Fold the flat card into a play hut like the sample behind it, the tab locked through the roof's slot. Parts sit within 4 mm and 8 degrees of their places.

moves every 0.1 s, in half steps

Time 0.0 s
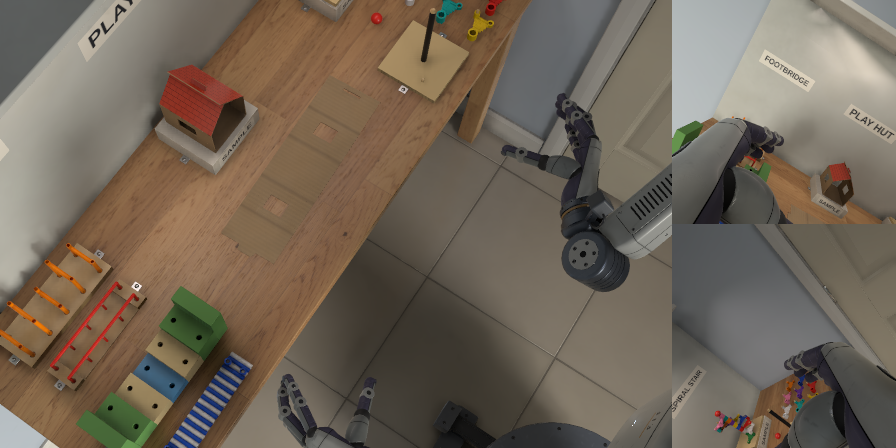C570 R584790394433519572574502568096t515488623i521606624m504606625r487607622l472604602e655742377 L508812305494529595598517501096t515512623i521394624m504394625r487393622l472396602e545874217

hold
R501500501
R503504505496502502500
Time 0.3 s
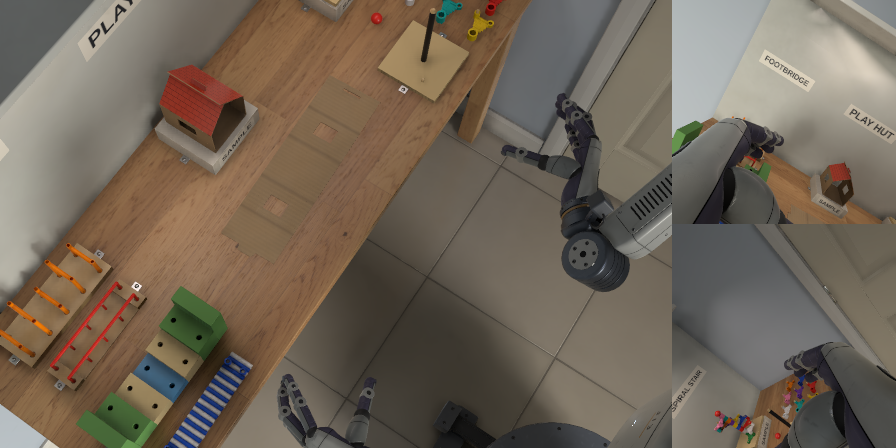C570 R584790394433519572574502568096t515488623i521606624m504606625r487607622l472604602e655742377 L508812305494529596598517501096t515512623i521394624m504394625r487393622l472396602e545874217

R509510514490504505500e516502501
R517520523482508508500e528502501
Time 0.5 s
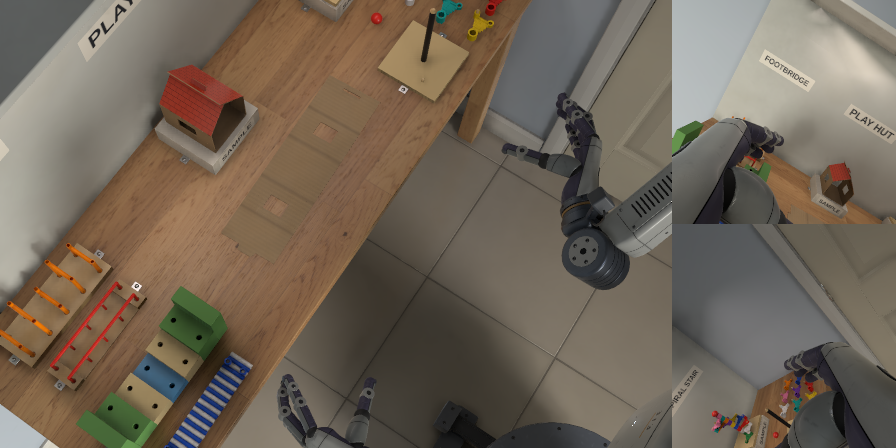C570 R585791396434520572574505567096t515488623i521606624m504606625r487607622l472604602e656742378 L508812305494529595598517501096t515512623i521394624m504394625r487393622l472396602e545874217

R526528531474512511500e540506504
R530536535466514517500e548510506
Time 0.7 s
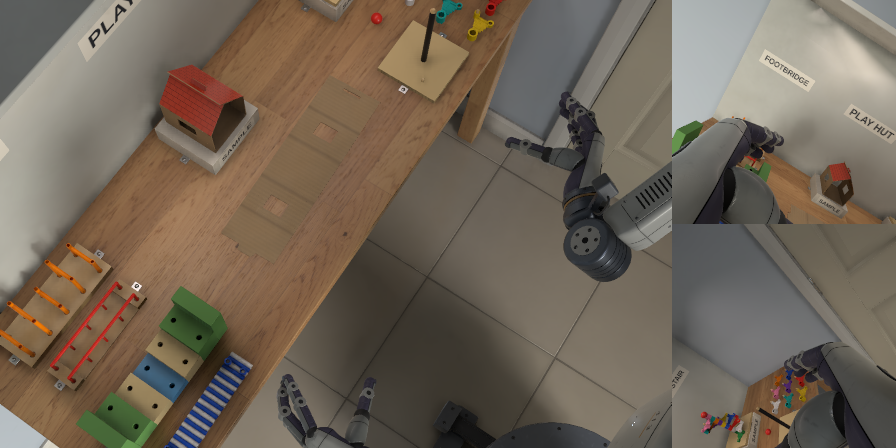C570 R587794399436524573577513563096t515488623i521606624m504606625r487607622l472604602e660743378 L508812305494529596598517501096t515512623i521394624m504394625r487393622l472396602e545874217

R535546539459518522500e558514507
R536556538452520529500e567522506
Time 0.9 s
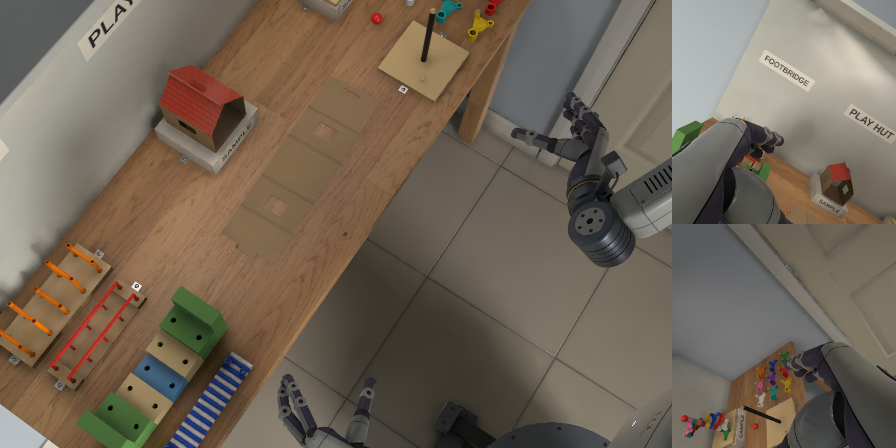C570 R591799403438529573579528555096t515488623i521606624m504606625r487607622l472604602e666744379 L508811305494529596598517501096t515512623i521394624m504394625r487393622l472396602e545874217

R537564533442522537500e575530506
R532568524436524544500e581536508
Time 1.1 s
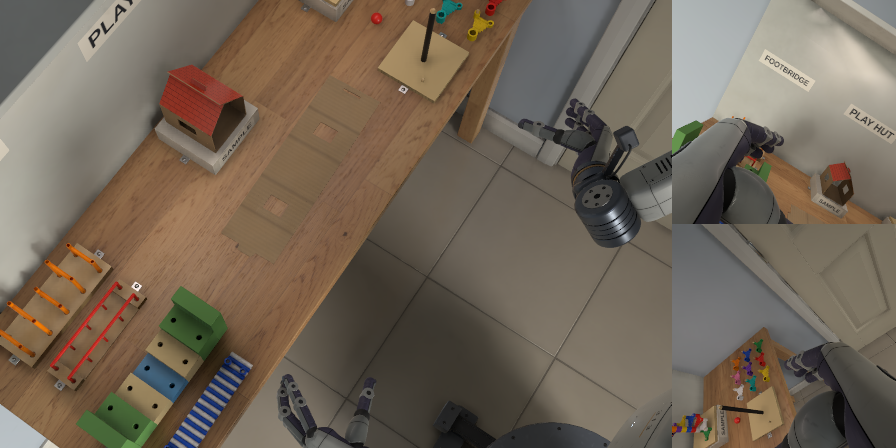C570 R594806406440536571577548542096t515488623i521606624m504606625r487607622l472604602e673747379 L508812305494529596598517501096t515512623i521394624m504394625r487393622l472396602e545874217

R523570513431528553500e580546510
R510570504425530562500e580556507
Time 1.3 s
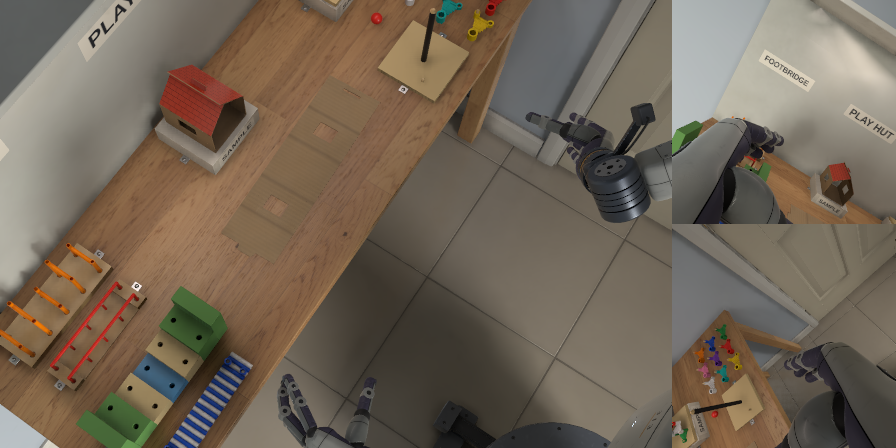C570 R597813408439541568569569520096t515488623i521606624m504606625r487607622l472604602e682751381 L508811305494529596598517501096t515512623i521394624m504394625r487393622l472396602e545874217

R491564495422532569500e577566510
R472552486419534575500e572578513
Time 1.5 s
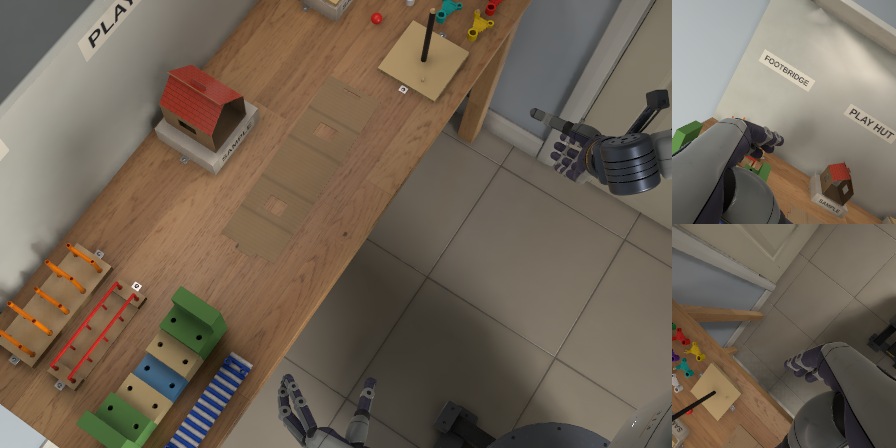C570 R597820407436544563551586491096t515488623i521606624m504606625r487607622l472604602e690758381 L508812305494529596598517501096t515512623i521394624m504394625r487393622l472396602e545874217

R457536482415536582500e563588514
R441518482411538587500e556596515
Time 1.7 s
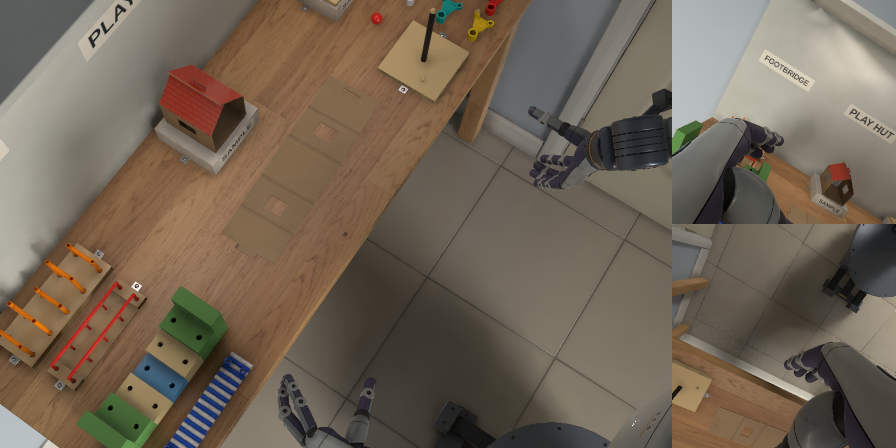C570 R592824405431543559522589460096t515488623i521606624m504606625r487607622l472604602e696767383 L508812305494529595598517501096t515512623i521394624m504394625r487393622l472396602e545874217

R431496487411540587500e543600518
R426480498410542588500e529604518
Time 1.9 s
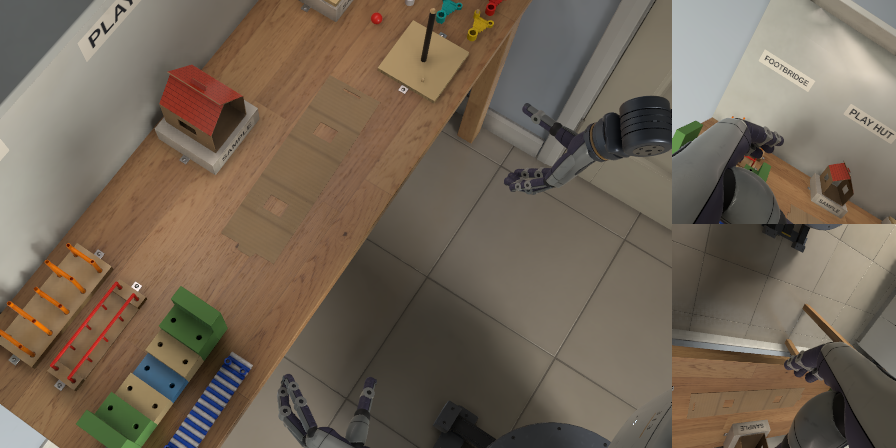C570 R585824403427539556488573433096t515488623i521606624m504606625r487607622l472604602e701776385 L508811305494529596598517501096t515512623i521394624m504394625r487393622l472396602e545874217

R423466511408544587500
R426460525408542581500
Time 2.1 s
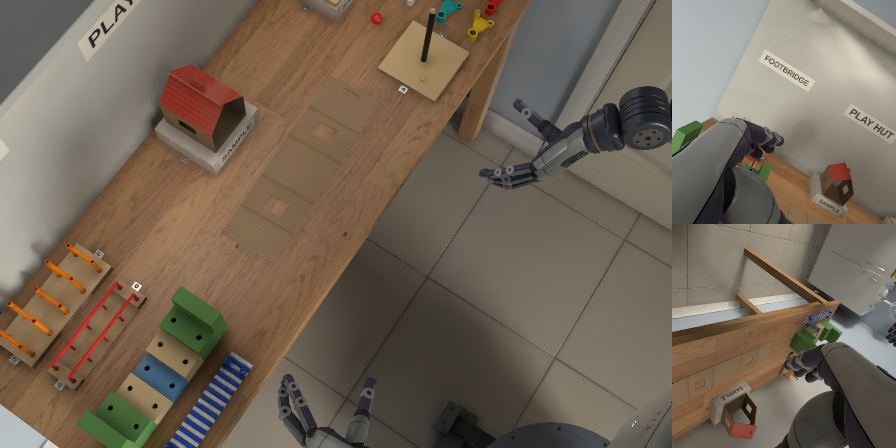C570 R577821404424534555458540418096t515488623i521606624m504606625r487607622l472604602e702787387 L508812305494529595598517501096t515512623i521394624m504394625r487393622l472396602e545874217

R430460536409542577500
R434466546410542570500
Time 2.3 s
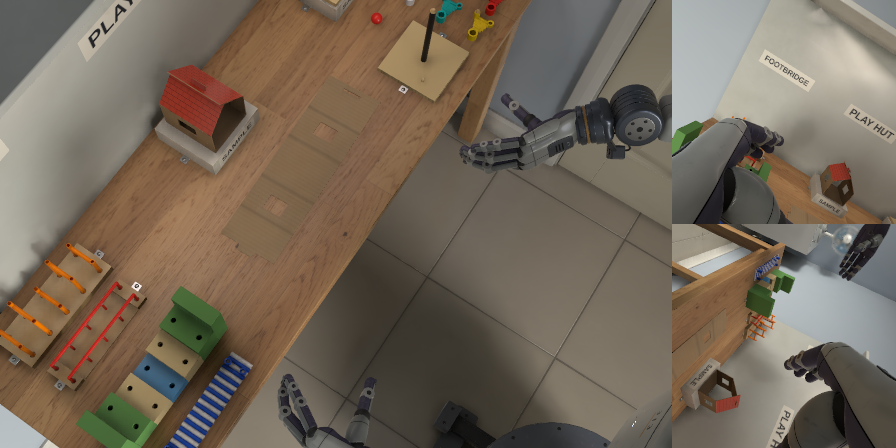C570 R570816408423532556441498420096t515488623i521606624m504606625r487607622l472604602e701797389 L508812305494529595598517501096t515512623i521394624m504394625r487393622l472396602e545874217

R440478551413540561500
R443490551416536554500
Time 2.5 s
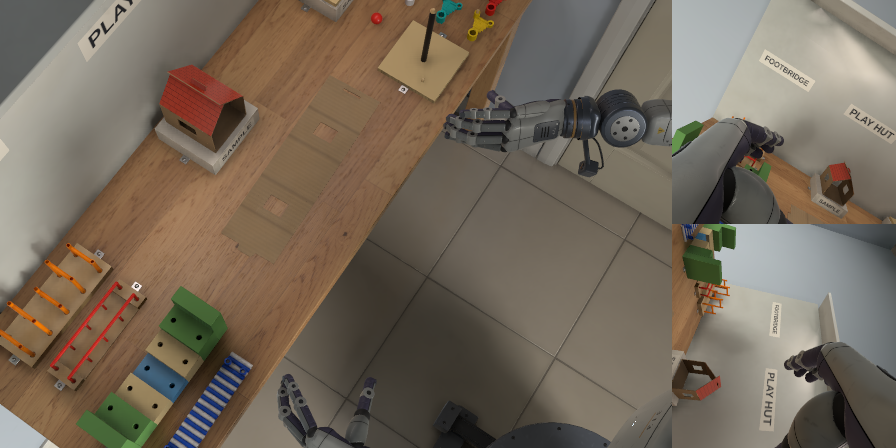C570 R564814413424533556435461435096t515488623i521606624m504606625r487607622l472604602e697807391 L508812305494529595598517501096t515512623i521394624m504394625r487393622l472396602e545874217

R443502548422536548500e442564523
R446516543428534538500e439560520
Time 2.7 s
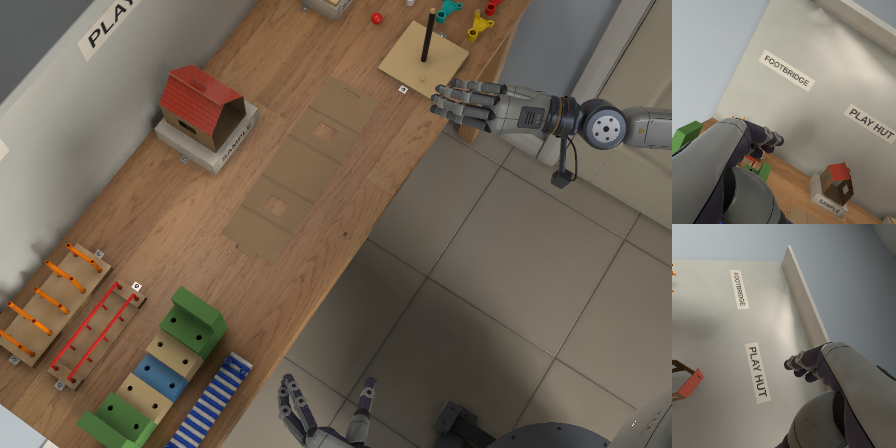C570 R558814419425536556438434459096t515488623i521606624m504606625r487607622l472604602e691813394 L508812305494529595598517501096t515512623i521394624m504394625r487393622l472396602e545874217

R449530535434530529500e439550517
R452530529442526523500e440534516
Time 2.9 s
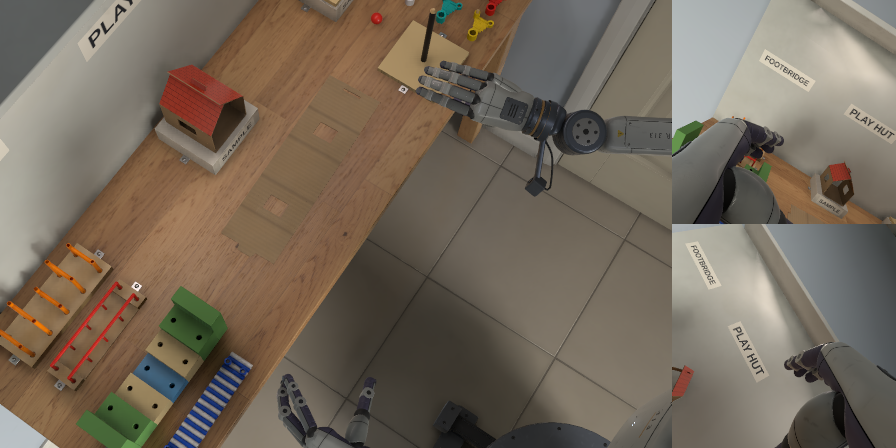C570 R554816422427540555441422478096t515488623i521606624m504606625r487607622l472604602e685818396 L508812305494529595598517501096t515512623i521394624m504394625r487393622l472396602e545874217

R457534521449524518500e440528513
R461534513457520512500e447518511
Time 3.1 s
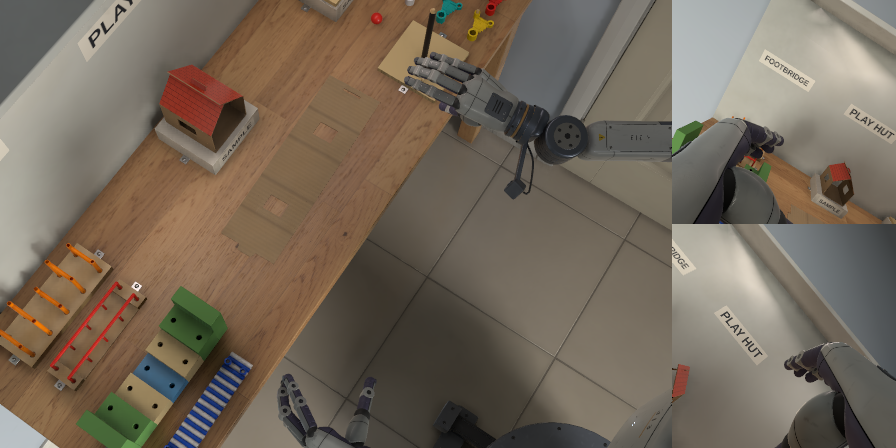C570 R549820424428546552446416500096t515488623i521606624m504606625r487607622l472604602e679821397 L508812305494529595598517501096t515512623i521394624m504394625r487393622l472396602e545874217

R466532507465518509500e454512510
R472528501471514506500e459510506
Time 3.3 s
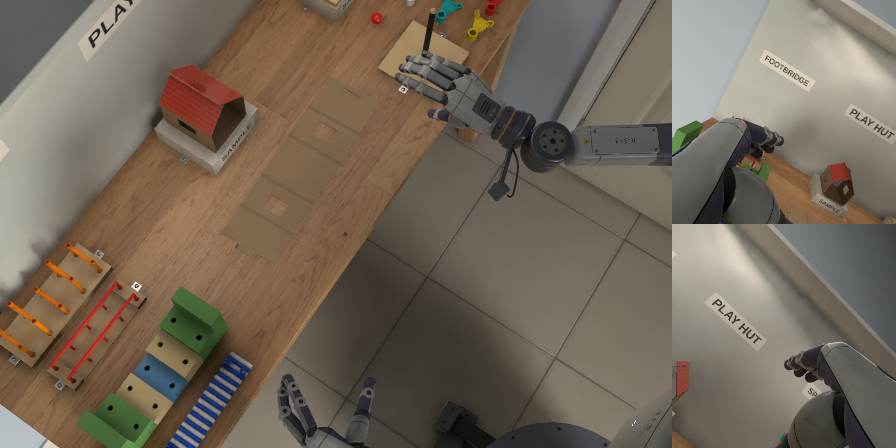C570 R545824426430551550451415519096t515488623i521606624m504606625r487607622l472604602e674823398 L508812305494529595598517501096t515512623i521394624m504394625r487393622l472396602e545874217

R479522500479512503500e469508504
R486516501486508501500e478502504
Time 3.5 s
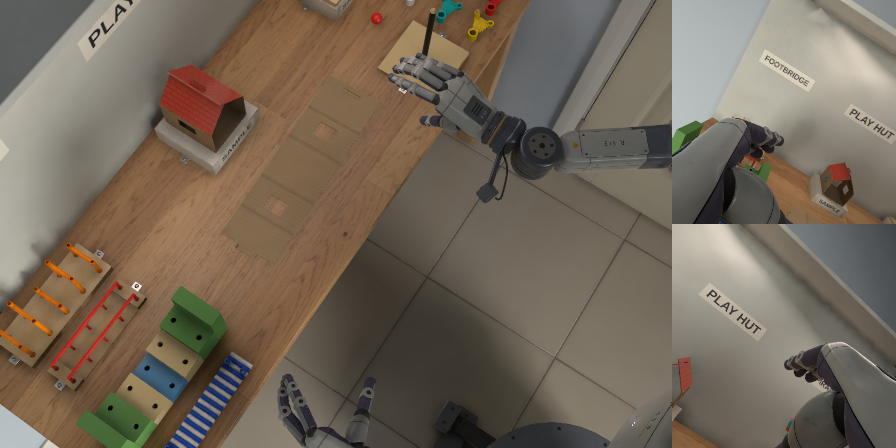C570 R542827425431555548453416528096t515488623i521606624m504606625r487607622l472604602e670824399 L508812305494529595598517501096t515512623i521394624m504394625r487393622l472396602e545874217

R492508500493504502500
hold
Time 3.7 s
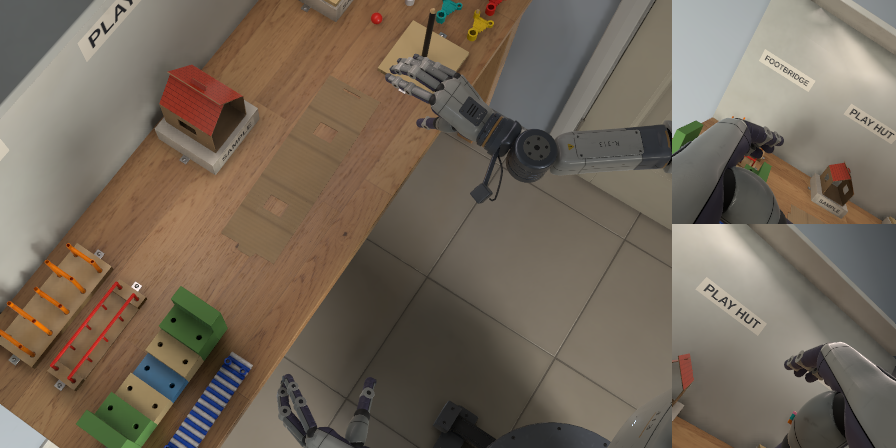C570 R541828425432556547454417532096t515488623i521606624m504606625r487607622l472604602e669824399 L508812305494529595598517501096t515512623i521394624m504394625r487393622l472396602e545874217

hold
hold
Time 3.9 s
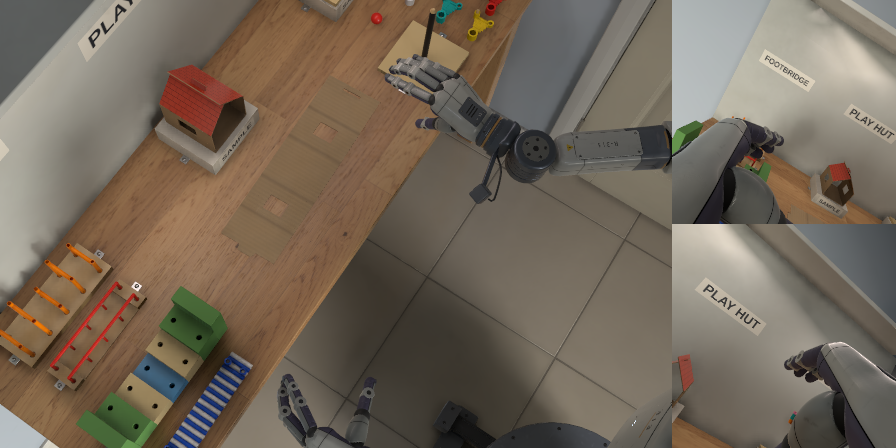C570 R541828425432556547454417532096t515488623i521606624m504606625r487607622l472604602e669824399 L508812305494529595598517501096t515512623i521394624m504394625r487393622l472396602e545874217

B502500500
B511500500
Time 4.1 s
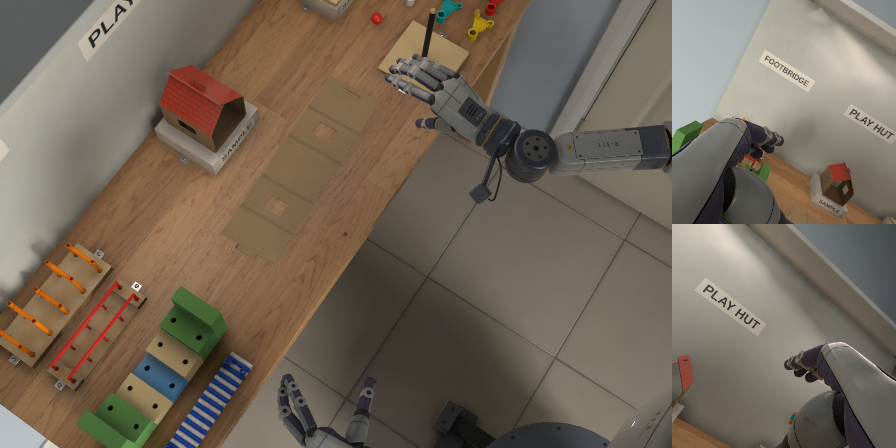C570 R541828425432556547454417532096t515488623i521606624m504606625r487607622l472604602e669824399 L508811305494529596598517501096t515512623i521394624m504394625r487393622l472396602e545874218

B526500500
B541500500
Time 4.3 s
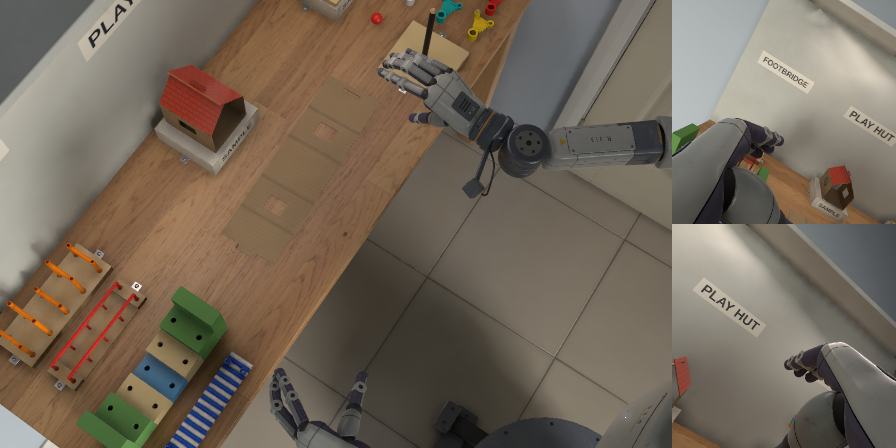C570 R537827429431555548455417531096t515488623i521606624m504606625r487607622l472604602e665824402 L503811309494529596598518501096t515512623i521394624m504394625r487393622l472396602e541874220

B548501500
R493506505 B546501500
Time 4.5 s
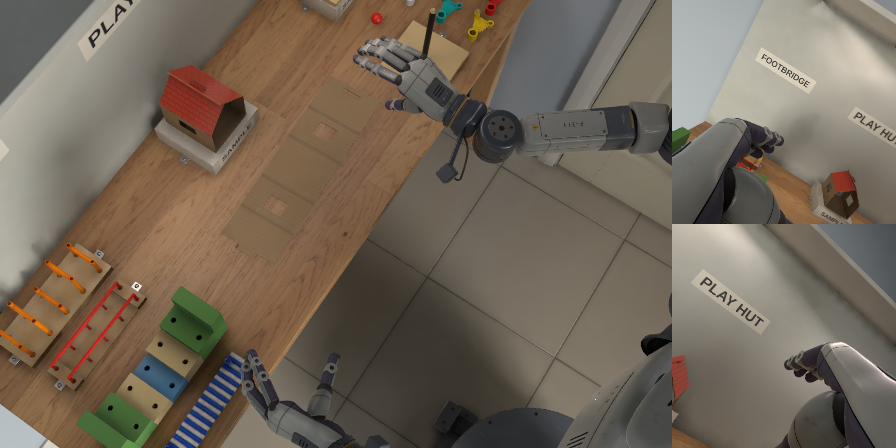C570 R526829436432556547454417532096t515488623i521606624m504606625r487607622l472604602e656824408 L492812316494529595599517501096t515512623i521394624m504394625r487393622l472396602e532874226

B535500499
B517500499
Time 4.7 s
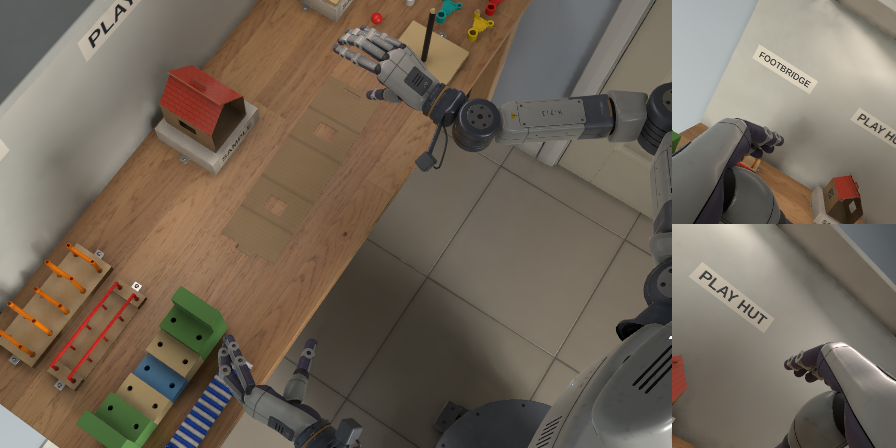C570 R520829440432556547454417532096t515488623i521606624m504606625r487607622l472604602e649824413 L486812320494529595599517501096t515512623i521394624m504394625r487393622l472396602e525874231

hold
hold
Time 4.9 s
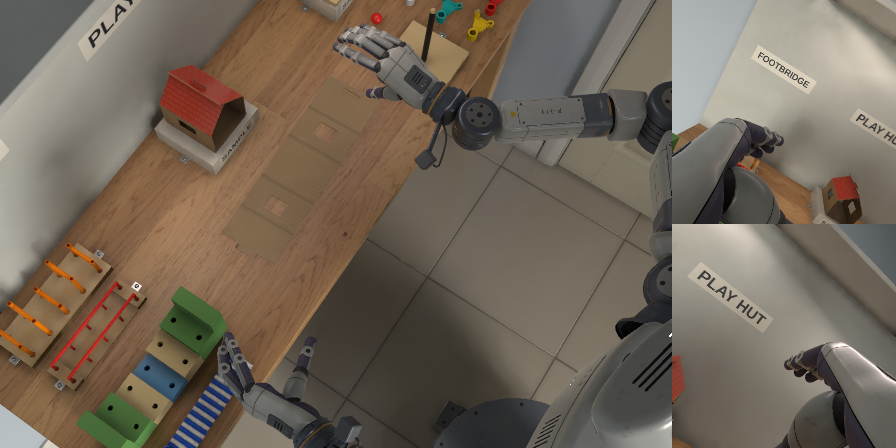C570 R521828440432556547454417532096t515488623i521606624m504606625r487607622l472604602e648824413 L487812320494529596598517501096t515512623i521394624m504394625r487393622l472396602e524874232

hold
hold
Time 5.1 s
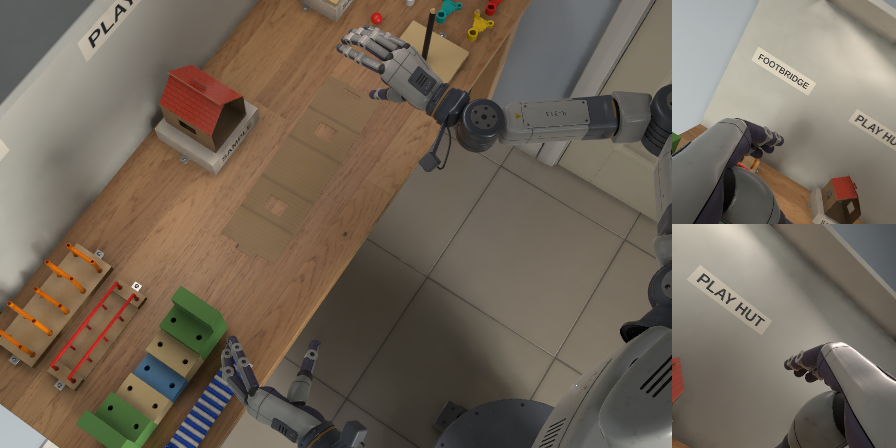C570 R522827439432555548455417532096t515488623i521606624m504606625r487607622l472604602e649824413 L488811319494529596598518501096t515512623i521394624m504394625r487393622l472396602e525874231

hold
hold
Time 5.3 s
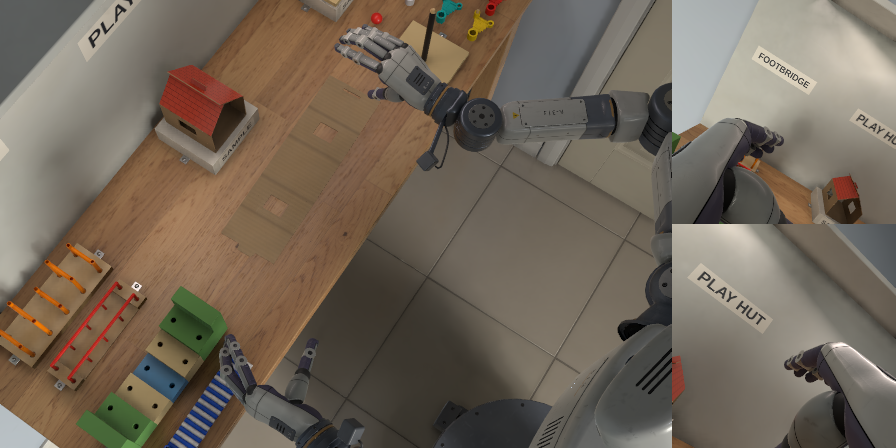C570 R521828440432556547454417532096t515488623i521606624m504606625r487607622l472604602e649824413 L487812320494529595598517501096t515512623i521394624m504394625r487393622l472396602e525874231

hold
hold
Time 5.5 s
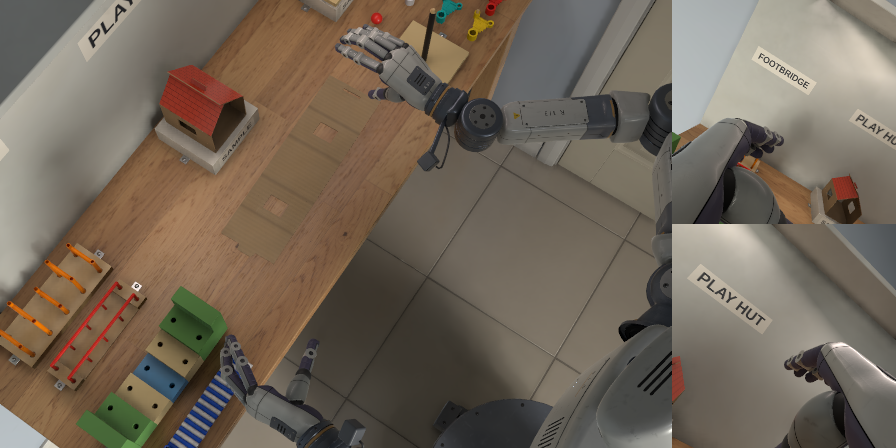C570 R522828439432556548454417532096t515488623i521606624m504606625r487607622l472604602e649824413 L488811319494529596598517501096t515512623i521394624m504394625r487393622l472396602e525874231

hold
hold
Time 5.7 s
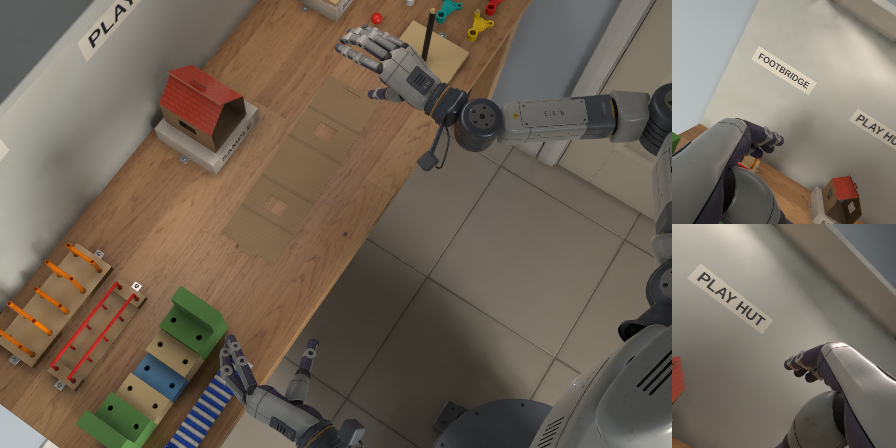C570 R521828439432556548454417532096t515488623i521606624m504606625r487607622l472604602e649824413 L487812320494529595598517501096t515512623i521394624m504394625r487393622l472396602e524874231

Lm500503500
Li498500500m500520498r500513502l500503502
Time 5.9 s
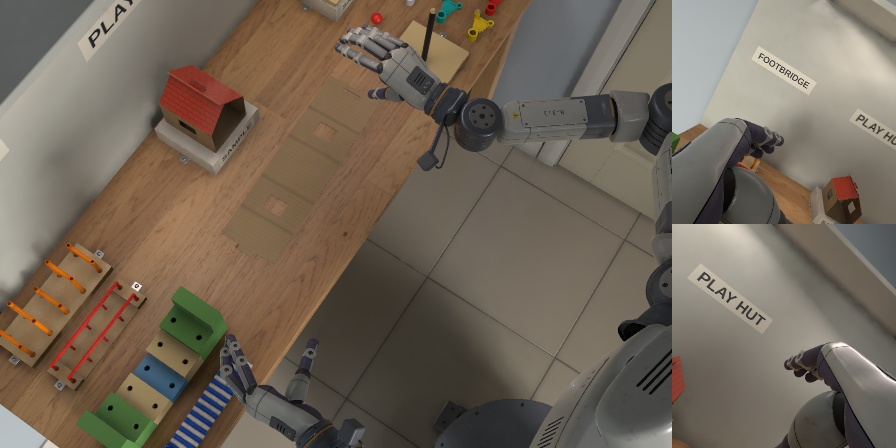C570 R521828439432556548454417532096t515488623i521606624m504606625r487607622l472604602e649824413 L487812319494529596598517501096t515512623i521394624m504396625r487394622l472396602e524874231

Li496500500m501547483r501546492l502524507
Li495500500m502555459r502561468l506556494
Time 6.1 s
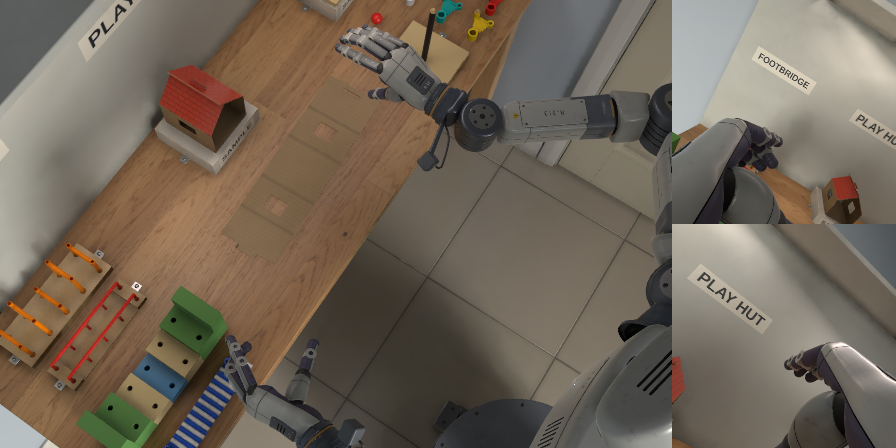C570 R521828439432556548454417532096t515488623i521606624m504606625r487607622l472604602e649824413 L487812319494529596598517501084t515512623i518395624m505431616r488426619l473412608e524874231

Lm502538454r502549450l507560465
Li498500500m501515468r502521458l504537454
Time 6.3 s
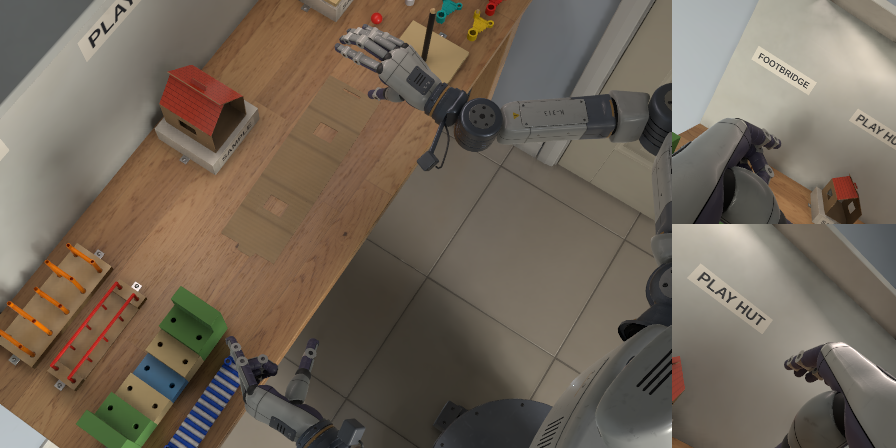C570 R521828439432556548454417532096t515488623i521606624m504606625r487607622l472604602e649824413 L487812320494529596598517501072t515512623i516396624m506455582r490460582l478460584e524874231

Lr501504479l501508467
Ll500499486
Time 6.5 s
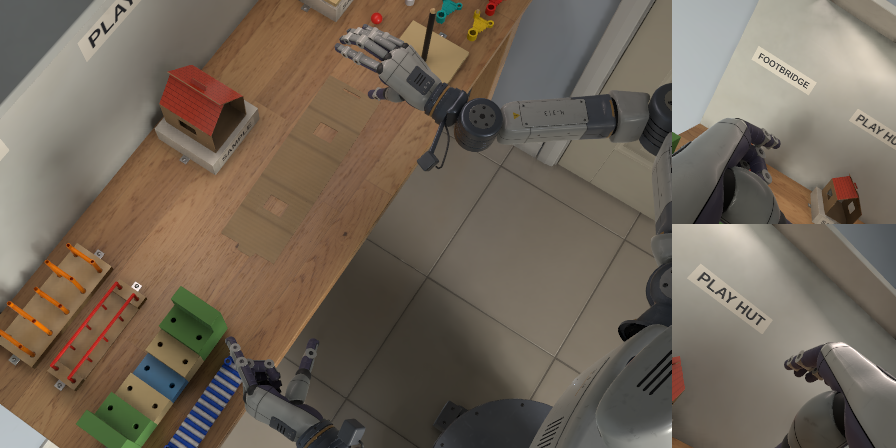C570 R521828439432556548454417532096t515488623i521606624m504606625r487607622l472604602e649824413 L487812319494529596598517501072t515512623i516395624m506456576r490461571l478462565e524874231

Lr500499495l501499494
Rm500497500
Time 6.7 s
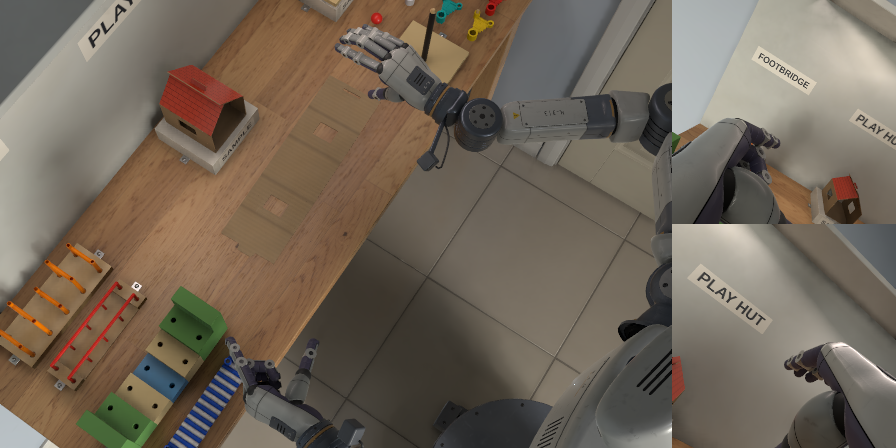C570 R521828439432556548454417532096t515488623i521606624m504606625r487607622l472604602e649824413 L487812319494529596598517501072t515512623i515395624m506457575r490460568l479461560e524874231

Ri498500500m500480498r500487501l500497502 Lr500500498l500500499
Ri496500500m500453483r500460494l502476507 Lr500500499
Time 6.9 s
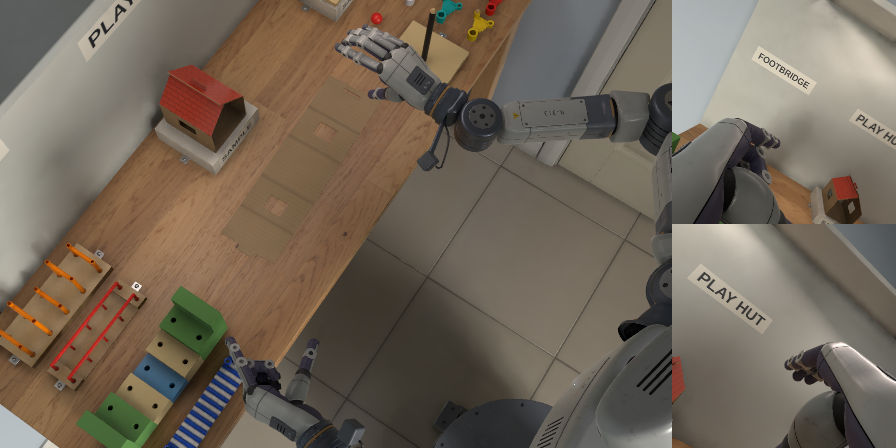C570 R521828439432556548454417532096t515488623i521606624m504600625r488604622l472604603e649824413 L487812319494529596598517501072t515512623i515394624m506457575r490460567l479461559e524874231

Ri495500500m502445459r502439468l506444494
Rm502462454r503450451l507440465
